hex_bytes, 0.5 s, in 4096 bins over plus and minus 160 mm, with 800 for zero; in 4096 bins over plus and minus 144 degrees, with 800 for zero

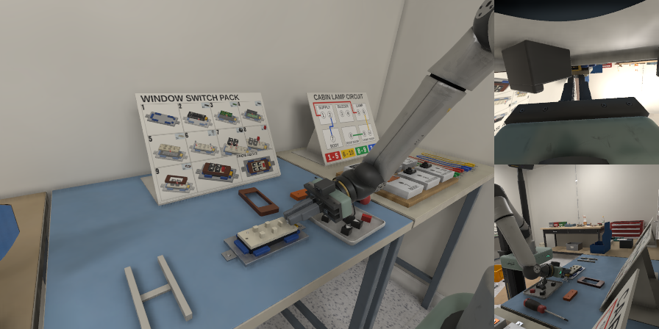R 117 305 482, -87 33 -35, 38 0 -93, 8. Camera 346, 2 36 93, 100 -6 0

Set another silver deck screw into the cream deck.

7C98007ED800800800D9D
